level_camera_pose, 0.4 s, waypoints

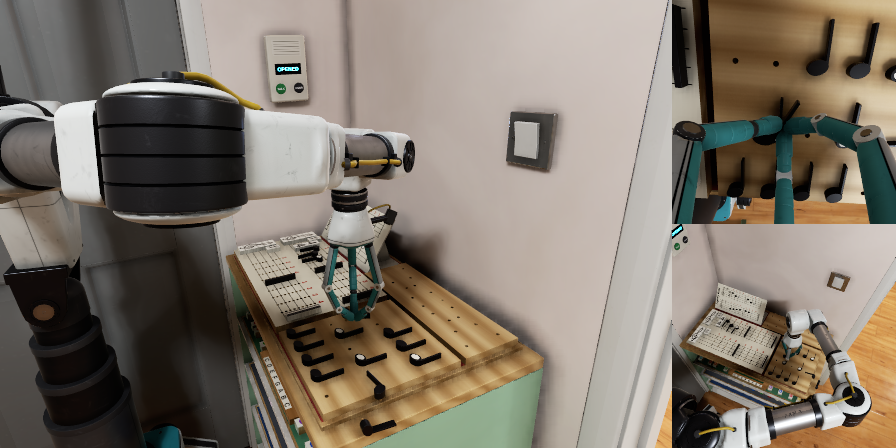R 13 400 623, 0 100 0, -3 0 -100, 0, tips 0 -8 199, 4 3 199, -4 3 199. Base. Camera 1249, -2 34 94, 100 5 0
R503600406500600500497500400000t500500500i500500500m500500500 B500500500

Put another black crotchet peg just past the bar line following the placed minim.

R498599429500600499417500445011t500514495i482488491m517489492
